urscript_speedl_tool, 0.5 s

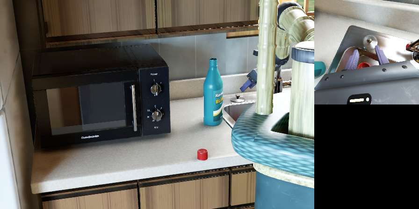R 363 662 1919, -47 74 48, 72 1 69, 48. Camera 913, -1 35 93, 100 4 0

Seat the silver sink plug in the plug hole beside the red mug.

speedl(in_tool([0.021, 0.018, 0.022, 0.04, 0.01, -0.07]), a=5)
rq_move(136)
